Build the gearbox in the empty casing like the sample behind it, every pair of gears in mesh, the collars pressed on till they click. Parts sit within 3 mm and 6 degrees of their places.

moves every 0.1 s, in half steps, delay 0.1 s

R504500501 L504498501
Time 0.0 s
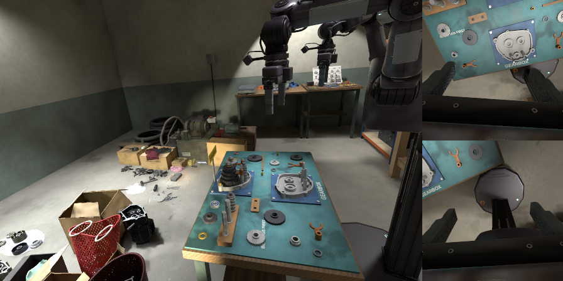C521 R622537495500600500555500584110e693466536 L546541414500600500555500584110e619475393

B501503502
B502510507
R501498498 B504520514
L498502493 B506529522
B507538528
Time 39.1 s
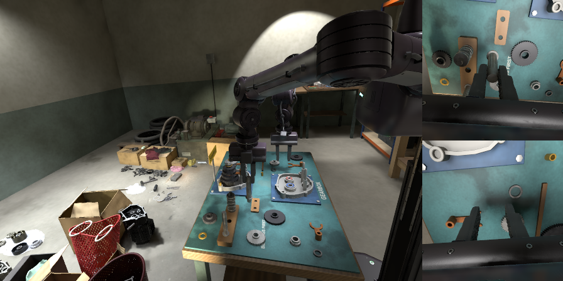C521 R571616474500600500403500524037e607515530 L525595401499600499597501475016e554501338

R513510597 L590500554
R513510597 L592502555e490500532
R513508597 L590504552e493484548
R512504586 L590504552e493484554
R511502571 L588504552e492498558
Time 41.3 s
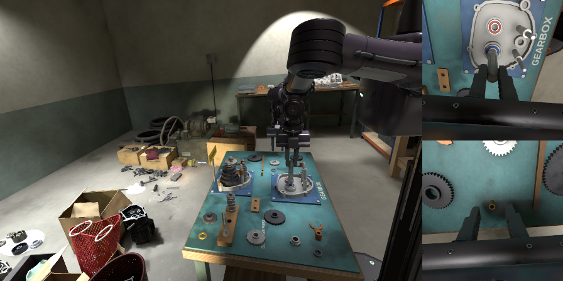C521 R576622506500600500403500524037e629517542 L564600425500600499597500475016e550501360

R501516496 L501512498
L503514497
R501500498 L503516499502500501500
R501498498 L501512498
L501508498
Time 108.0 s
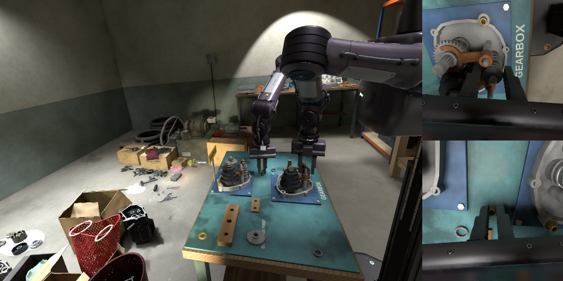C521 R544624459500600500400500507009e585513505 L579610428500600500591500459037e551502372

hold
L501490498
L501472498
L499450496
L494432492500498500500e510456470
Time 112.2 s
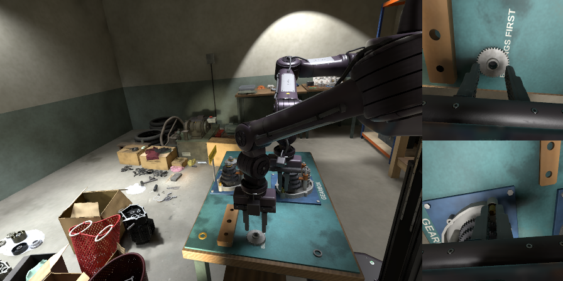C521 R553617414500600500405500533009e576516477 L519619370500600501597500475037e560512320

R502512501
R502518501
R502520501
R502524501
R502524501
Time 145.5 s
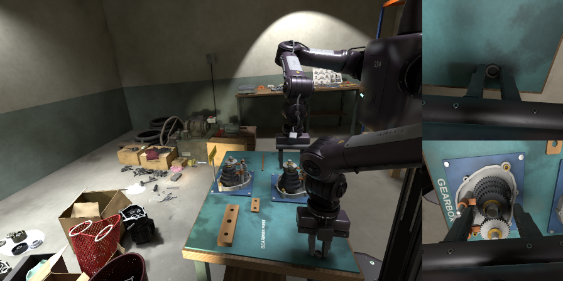C521 R564601425500600500403500524060e581501491 L557627354500600500597500475020e585521296

R509478543 L506468527
R513478569 L509458545
R518482588e538482571 L508450566
R519488597e546484574 L513446584
R519492598e553490576 L514448595
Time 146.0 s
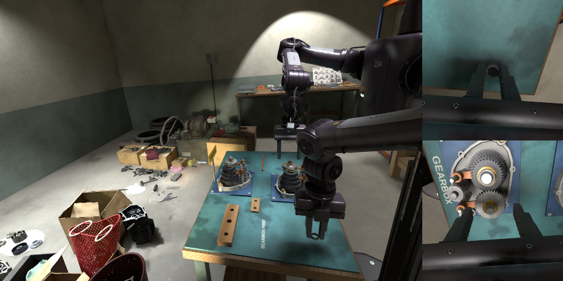C521 R567596442499600500403499524060e591497508 L559616366500600500597500475020e575517303

R518492600 L514452599
R519492598 L514454601
R519494598 L516456602e433458602
R519494590 L515458604e444438610
R516494574 L515460604e457444612
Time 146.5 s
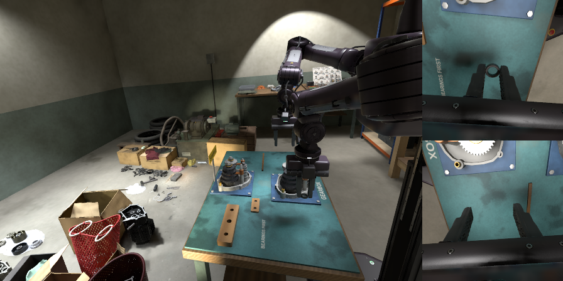C521 R571595469499600499403500524060e610497528 L562604394500600500597500475020e556507329

R511496550 L515466604e469458614
L514470605e480460613
R502498501 L514476605e489468612
L514482605e495486608
L514494595e499502594
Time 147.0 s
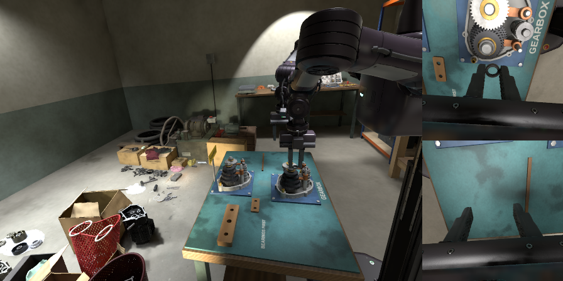C521 R573594478499600500403500524060e615497532 L565596423500600500597500475020e551497360

L511510575
L507514549
L503506518
hold
L502498494
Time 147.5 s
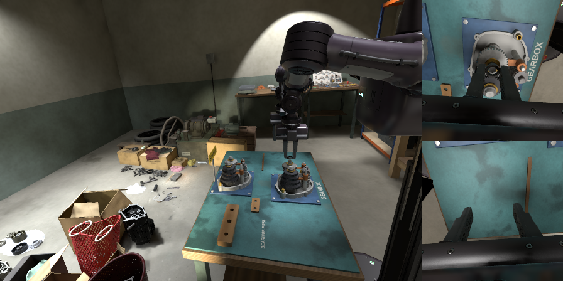C521 R573594478499600500403500524060e615497532 L567597438500600500597500475020e551499372

hold
hold
hold
R501500498 L501500496
hold
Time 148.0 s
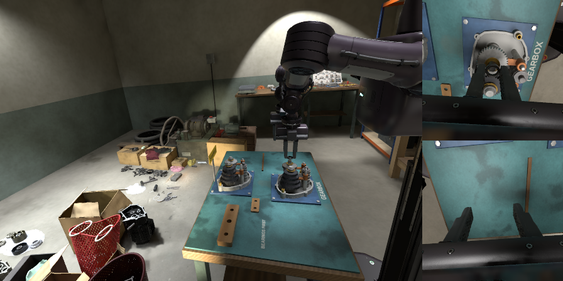C521 R573594478499600500403500524060e615497532 L567597438500600500597500475020e551499372

R501498496
hold
hold
L501504498
L499508496
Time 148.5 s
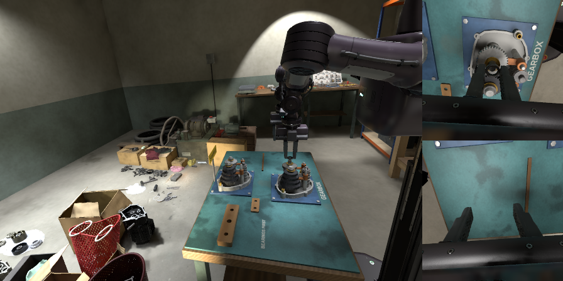C521 R573594478499600500403500524060e615497532 L567598438500600500597500475020e551500372

L501512496
L501514498
L501514498
L503512499
L503508499
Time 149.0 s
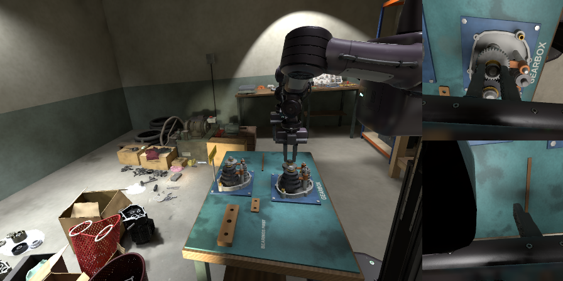C521 R573594478499600500403500524060e615497532 L567601438500600500597500475020e551502372

hold
hold
L501500498500500500510
L501500498500500500507
hold
hold
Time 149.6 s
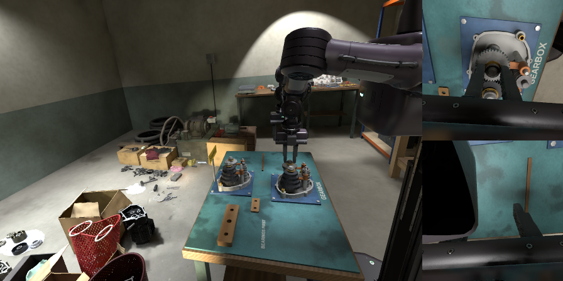C521 R573594478499600500403500524060e615497532 L567602438500600500597500475027e551502373

L503496497
L503488497
L501486498
hold
hold
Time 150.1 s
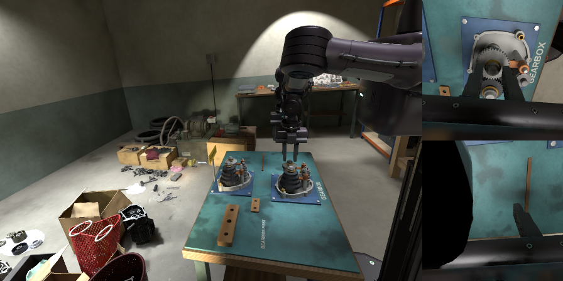C521 R573594478499600500403500524060e615497532 L567600438500600500597500475027e551501372

hold
hold
L503500497
L504500495
hold
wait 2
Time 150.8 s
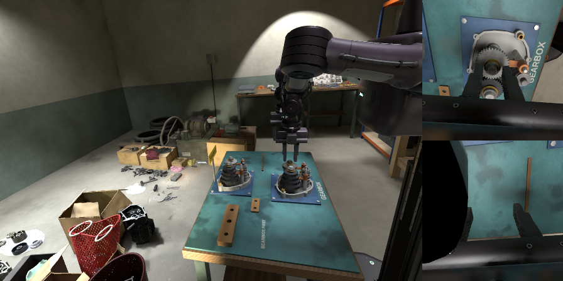C521 R573594478499600500403500524060e615497532 L567600438500600500597500475027e551501372

L501498498500500500488
hold
hold
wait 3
L501502498
L501508498
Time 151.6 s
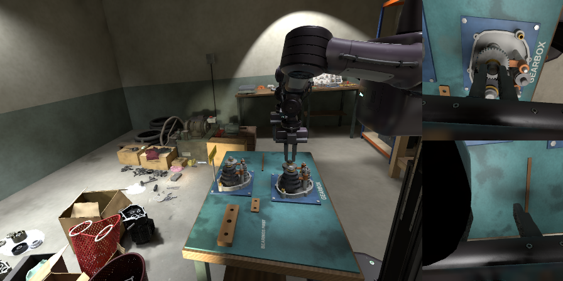C521 R573594478499600500403500524060e615497532 L567600438500600500597500475015e551501372

L503516499
L503520499
L501528496
L501532496
L503524499
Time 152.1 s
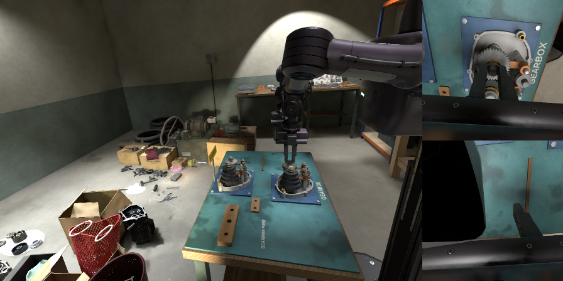C521 R573594477499600500403499524060e615497532 L567601438499600500597501475015e551502372

L503506497e501500503
L503496497e503490499
L503494497e501494498
hold
L503496497
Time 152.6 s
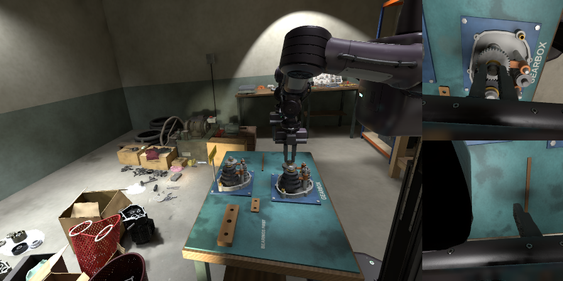C521 R572594478500600500403500524060e615497532 L567601438500600500597500475015e551501372

hold
L501498498500500500514
hold
hold
hold
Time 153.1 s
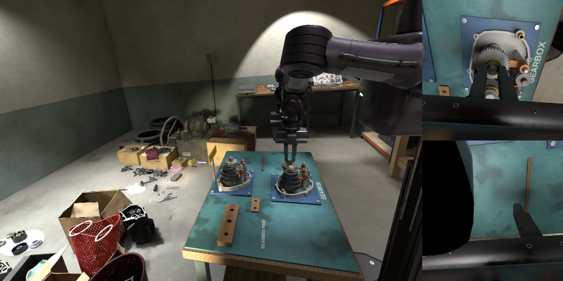C521 R572594478499600500403500524060e615497532 L567600438500600500597500475028e551501372

hold
hold
L501504498
L503508499
L503508499
hold
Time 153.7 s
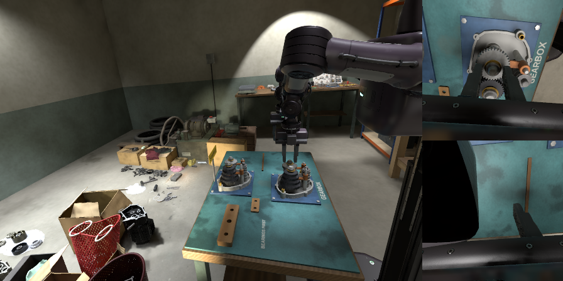C521 R572594478499600500403500524060e615497532 L567602438500600500597500475029e551502373

L501500496
hold
hold
L503500499502500501482
hold
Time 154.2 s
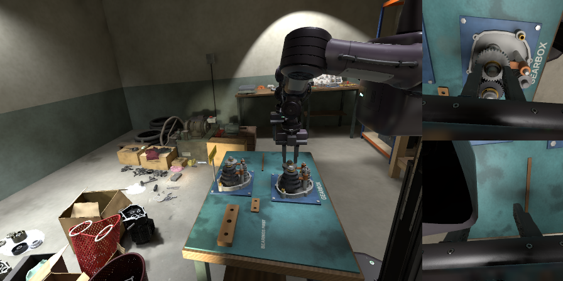C521 R573594478499600500403500524060e615497532 L567602438500600500597500475029e551502372

L501498496500500500500
hold
L501498498
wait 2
L501494498
hold
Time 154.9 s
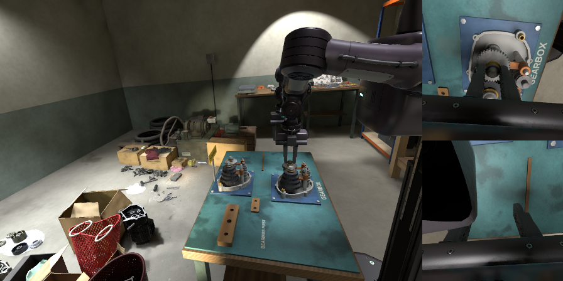C521 R573594478499600500403500524060e615497532 L567602438500600500597500475020e551502372

hold
L503494497
hold
hold
hold
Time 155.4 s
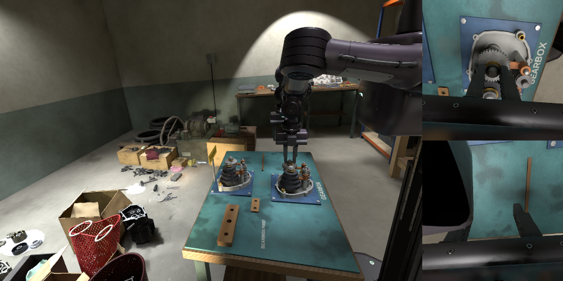C521 R572594478499600500403500524060e615497532 L567602437500600500597500475020e551502372

L501496498500500500539
hold
hold
hold
hold
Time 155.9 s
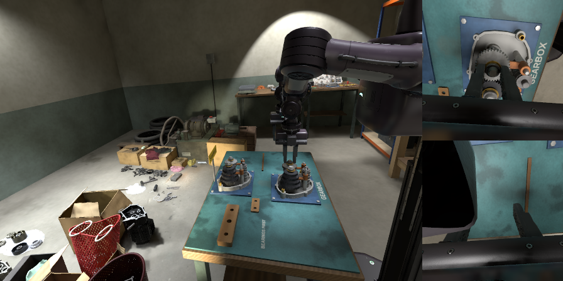C521 R573594478499600500403500524060e615497532 L567601438500600500597500475037e551502372

L503498497
hold
hold
L501494492
L496484480
L488478460
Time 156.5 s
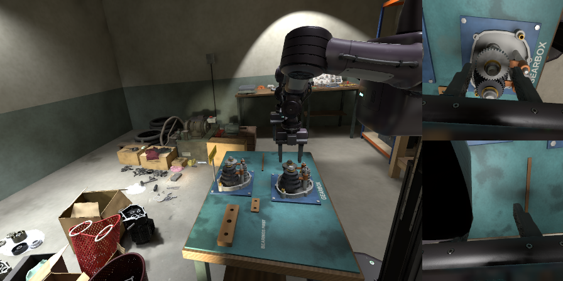C521 R572594478500600500403500524060e615497532 L567600437500600500597500475059e551501370

R501498496 L477480434
L471484413
L470488404e510486404
L469490402e517486401
L469492400e524494400
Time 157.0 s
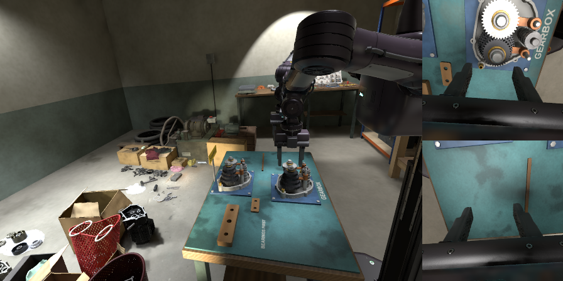C521 R572594478500600500403500524060e615497532 L559596416500600500597500475059e553497346

L469494400
L467494401
L471494409
L476494425
L485496449
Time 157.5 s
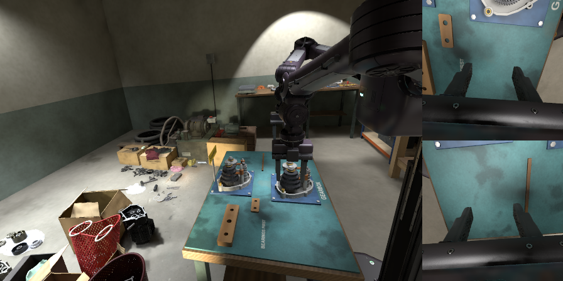C521 R572594478499600500403500524060e615497532 L551595390500600501597500475059e563499320

L493498477
hold
hold
hold
hold
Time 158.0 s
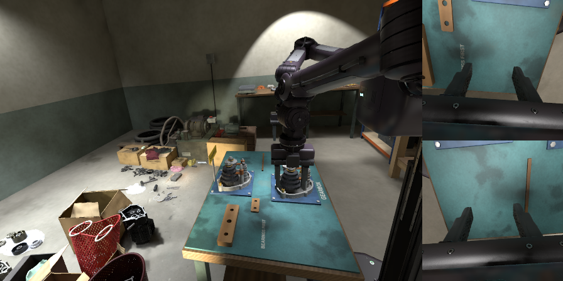C521 R572594478500600500403500524060e615497532 L549594385500600500597500475059e564500318

hold
L504498501
hold
hold
L502498501
hold
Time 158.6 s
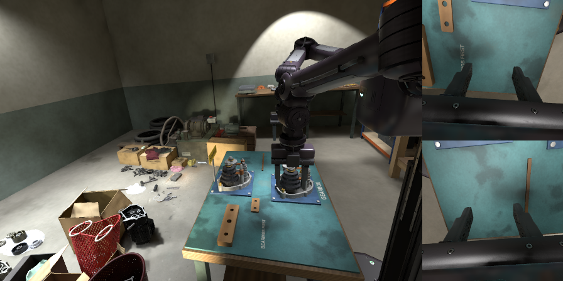C521 R572594478500600500403500524060e615497532 L549594385500600500597500475059e564499318

hold
hold
hold
hold
hold
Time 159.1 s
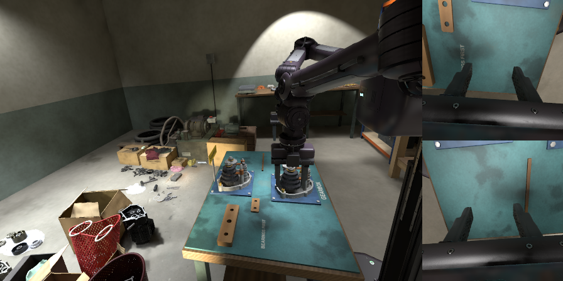C521 R572594478500600500403500524060e615497532 L549594385500600500597500475059e564499318

done
